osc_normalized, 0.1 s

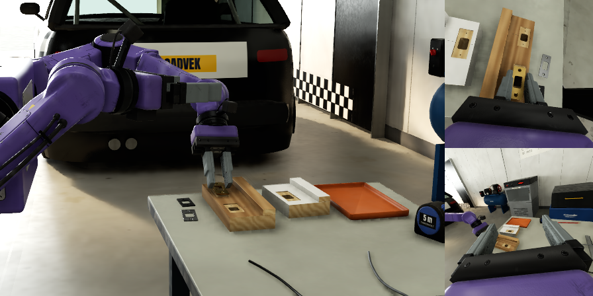R 411 -308 1147, 85 52 -7, 52 -85 1, 94. L 511 25 901, 2 -65 -76, -99 -9 6, 27. Camera 267 -1461 1316, 16 96 -22, 99 -16 1

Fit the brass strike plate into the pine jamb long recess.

[0.000, 0.000, 0.000, 0.000, 0.000, 0.000, -1.00, 0.004, -0.004, -0.004, 0.000, 0.000, 0.000, 1.00]
